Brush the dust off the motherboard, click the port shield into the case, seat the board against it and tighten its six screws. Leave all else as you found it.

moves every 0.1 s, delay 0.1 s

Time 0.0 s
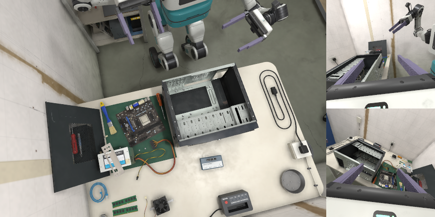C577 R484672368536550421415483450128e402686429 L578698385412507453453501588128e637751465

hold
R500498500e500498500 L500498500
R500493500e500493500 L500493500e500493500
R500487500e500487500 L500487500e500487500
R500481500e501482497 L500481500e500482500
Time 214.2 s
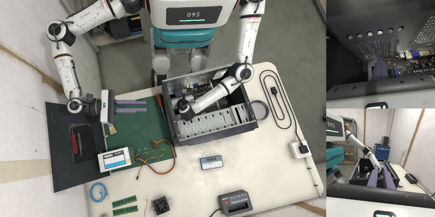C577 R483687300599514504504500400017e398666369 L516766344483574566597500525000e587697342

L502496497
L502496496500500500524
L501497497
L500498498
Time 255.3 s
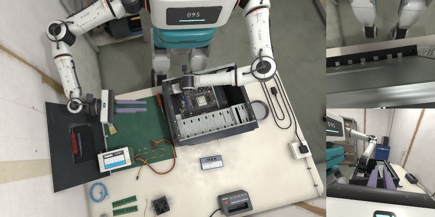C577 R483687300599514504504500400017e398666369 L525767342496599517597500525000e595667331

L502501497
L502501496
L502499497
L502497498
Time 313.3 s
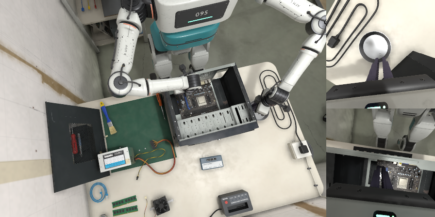C577 R523752337488598516597507525007e460663314 L625766316500600500457500410013e650657373

L500501500
hold
hold
hold
hold
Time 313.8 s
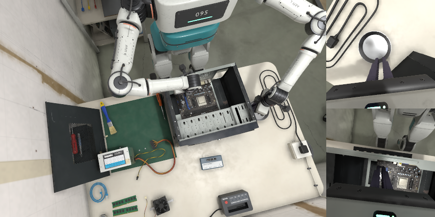C577 R523752337488598516597507525007e460663314 L625766316500600500457500410013e650657374

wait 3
R497510504 L505504497
R494520508 L511508495
R493522509 L512510494
R494519507500500499500 L511510495
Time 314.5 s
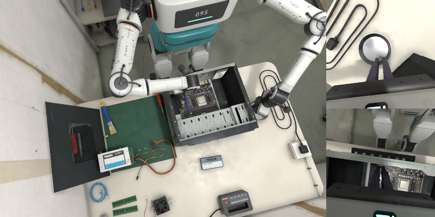C577 R521757339488598516597508525007e459667315 L628768314500600500457500410013e649660373

R495517506 L507509497
R496515504e501505501 L502507499
R498512504 L500504500
R498510503 L500502500
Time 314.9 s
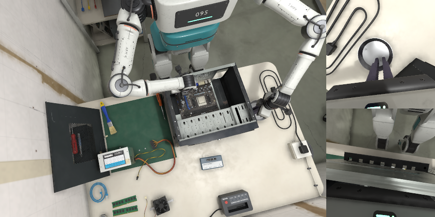C577 R519764341489598516597507525007e459670315 L630772313500600500457500410013e648662372

R498506502
R499502500
R500501500
L500500500500500500487
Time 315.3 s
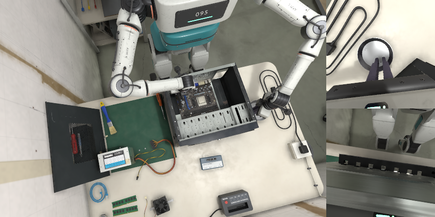C577 R519767342489598516597507525007e458671316 L630772313500600500457500410013e648662372

hold
hold
hold
hold
hold
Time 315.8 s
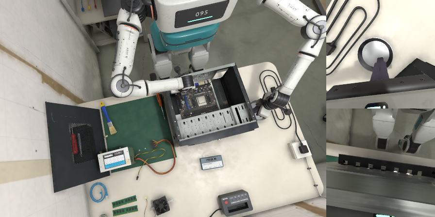C577 R519767342489598516597507525007e459671316 L630772313500600500457500410000e648662372

hold
hold
L500501500
L500502500
L500503500
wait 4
R501500500
hold
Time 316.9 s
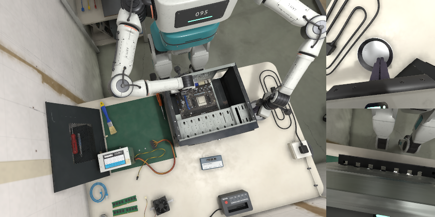C577 R519767342489598516597507525007e459671316 L630772313500600500457500410001e648662372

R500500500
hold
R500500500
hold
R500500500500500500503
hold
R501499499 L500501500
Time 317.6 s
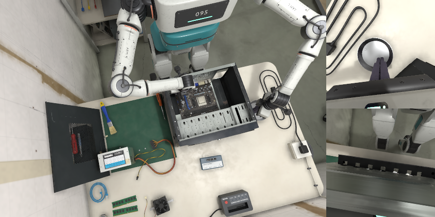C577 R519767342489598516597507525007e459671316 L630772313500600500457500410001e648662372

R502493497 L500491500
R503485495 L500480500
R504482494 L500473500
R506481493 L500472500
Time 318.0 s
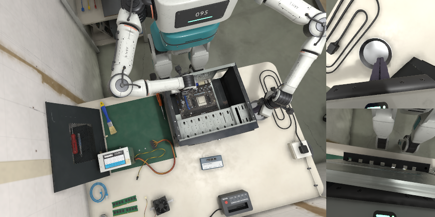C577 R520761340489598516597506525009e458668315 L630765313500600500457500410001e650658374

R509478488 L500473500
R512476484 L500473500
R509483488 L500473500
R505492494 L500475500
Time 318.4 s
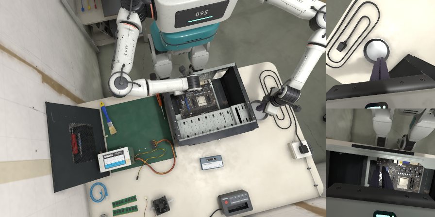C577 R524752335489598516597507525009e460663314 L630753313500600500457500410001e652652377

L500483500
L500492500
R500500500
hold
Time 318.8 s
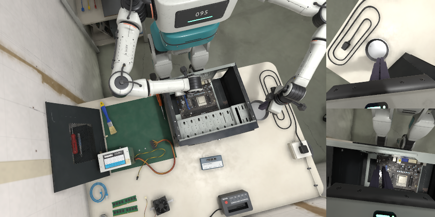C577 R524752334489598516597507525009e461663314 L631748313500600500457500410001e653650378

L500500500
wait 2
R503483498502502499500 L500477500
R505468496504504498509 L500454499e503478510
R506469495507508496500 L500444500e502473511
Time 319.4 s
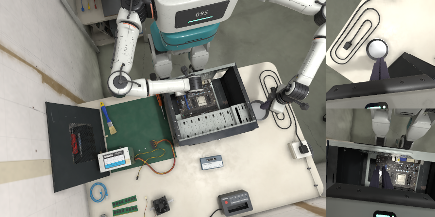C577 R526745333491598519597504522009e459660314 L631738313500600500457500410001e653645380

R507479495510511494500 L500447501
R508484495511513493500 L497454500499501502500
R509484495511513493500 L493463499497502505500
R509483495511513493500 L489474499494504508500
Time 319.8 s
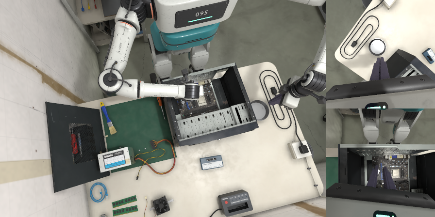C577 R529736331506594534600493503018e451660316 L629717313496600497456496410001e655638386

R509483494511513493500 L485485499492505511500
R509483494511513493500 L482491499490506513500
R509482494511513492500 L481493498489506513500
R509482494510513492500 L480494498489506514500
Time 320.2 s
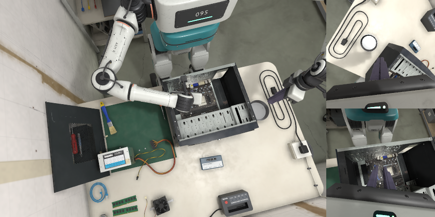C577 R533728329524585546597483482018e445663318 L622712312478596483451474417001e660641395

R508483494511513493500 L480494499490507514500
R509482493511513493500 L481493499489507514500
R509482493511513493500e489502505 L481492499489506514500
R508482492511513493500 L481492500489506514500
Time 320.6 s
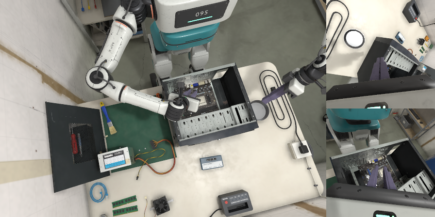C577 R537720326542573553589478460018e440664320 L613709312457586471451451428001e663647403

R509481492510513493500 L481491500489506514500
R509481492511513493500 L481491500489506514500
R509482492511513492500 L481492500489507514500
R508482491511513492500 L481492500489507514500
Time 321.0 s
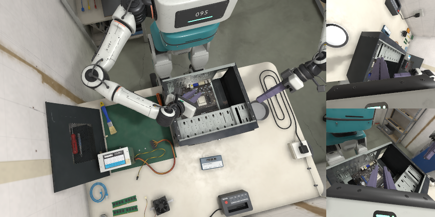C577 R541712322560559554576477439018e435667323 L605705312437569463457430443001e665652409

R508481491511513493500 L482491501489506513500
R509481491511513493500 L482490501489506513500
R508481492511513492500 L482490501489507514500
R508481491510513492500 L482490501489507514500
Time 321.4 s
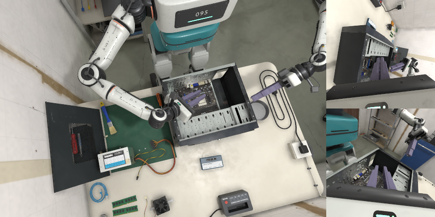C577 R544703318576543549560482422018e430670326 L597701312422548460468414460001e665657411

R508481490510513493500 L482490502489506514500
R508481490511513493500 L482490502489506514500
R507481489511513492500 L483490502489507514500
R507481489511513492500 L483490502489507514500e497513489
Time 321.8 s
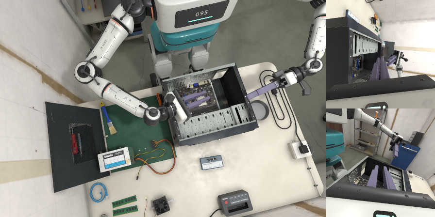C577 R548695314589527538541490410018e426672330 L589697313410524463484404477001e665663410

R508482490510513493500 L483490503489506513500e497512490
R516487494508510494500e498502502 L483490503489506513500
R522492498506507496500e507504496 L483490503489506514500
R520497501504504498500e508505495 L482491502489506513500
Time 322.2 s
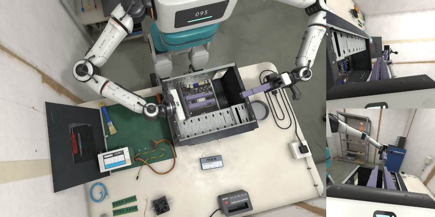C577 R554689311595515526527499404018e425674331 L581692314405499469503400494001e663670404

R512500502e505503497 L477491500491505511500
Re502502499 L466491495495503507500
L459492492498502503500
L469495493
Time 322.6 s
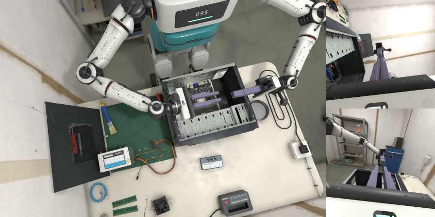C577 R557689311596514525525500403018e427675330 L567688312404486476514401503001e659676395

L485498496
L496499499
L499500500
L500500500
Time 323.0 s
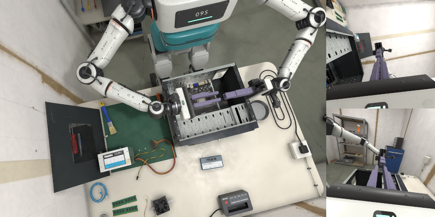C577 R557689311596514525525500403018e427675330 L563688311404486476514401503001e658677393

hold
hold
R505501501
R509502502
R511502503
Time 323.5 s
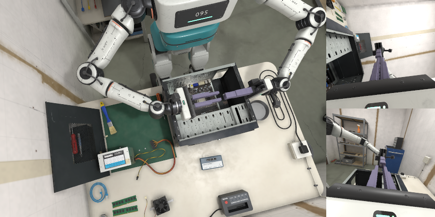C577 R559690312596514525525500403018e428676329 L563688311404486476514401503001e658677393

R510502502
R506501501
R503500500
R501500500
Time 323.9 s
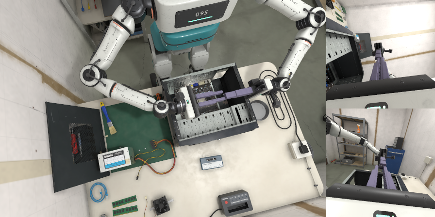C577 R562690313596514525525500403018e430676328 L563688311404486476514401503001e658677393

hold
hold
R500500500500500500496
hold
hold
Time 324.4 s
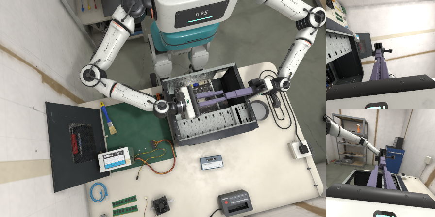C577 R562690313596514525525500403014e430676328 L563688311404486476514401503001e658677393

R500500500500500500496
hold
R500500500500500500497
hold
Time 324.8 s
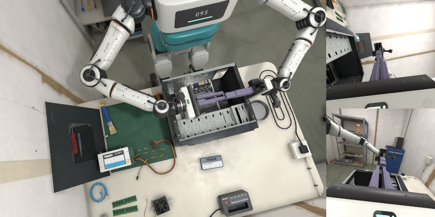C577 R562690313596514525525500403007e430676328 L563688311404486476514401503001e658677394

R500500499500500500497
hold
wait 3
L500500501499500500511
hold
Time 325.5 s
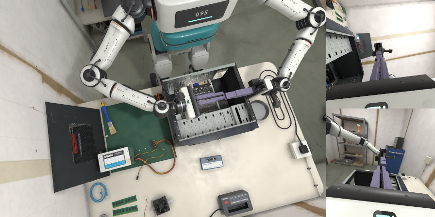C577 R562690313596514525526500403006e430676328 L563688311404486475514401503001e658677394

L500500501500500500500
hold
hold
hold
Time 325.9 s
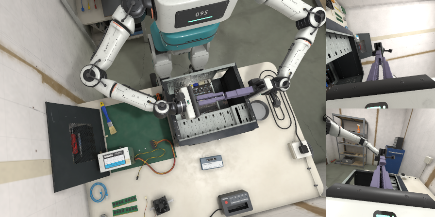C577 R562690312596514525525500403006e430676328 L563688311404486475514401504012e658677394

L509501501
L524504505
R498500500 L528504507
R494499499 L518503505
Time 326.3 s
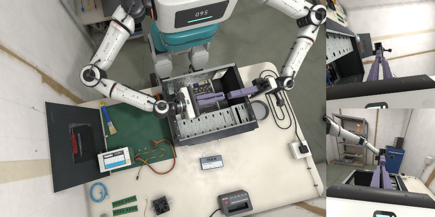C577 R562690312596514525525500403006e430676328 L571689313404486475514401504012e660676398

R492499499 L506501502
R494499499 L501500500
R497499499
hold
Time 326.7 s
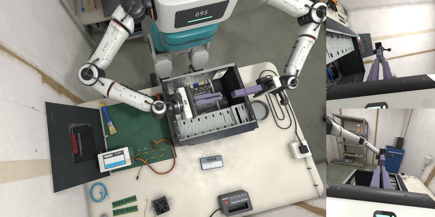C577 R560690312596514525525500403006e428676329 L573689314404486475514401504012e660676398

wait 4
L500500500500500500532
hold
hold
hold
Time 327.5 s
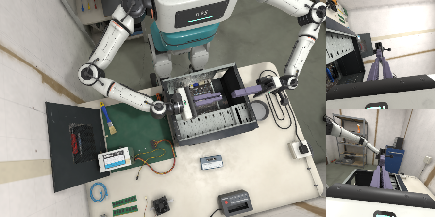C577 R560690312596514525525500403006e428676329 L573689313404486475514401504031e660676398

hold
hold
L504499501503499497500
L511497502507497491500
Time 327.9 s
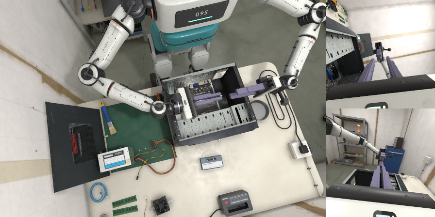C577 R560690312596514525525500403006e428676329 L574689314404488474512401502044e660675399

L515496504509495487500
L517495504510494486500
L518495504511495487500
L518495504511495487500
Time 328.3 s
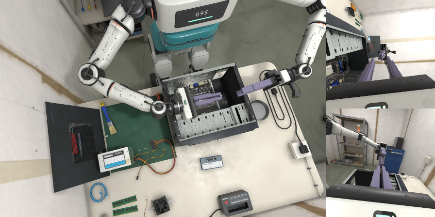C577 R560690312596514525525500403006e428676329 L582687315407514466491402485044e664664408

L518496504510495486500
L518495505510495486500
L518495505511495487500
L518495505511494487500
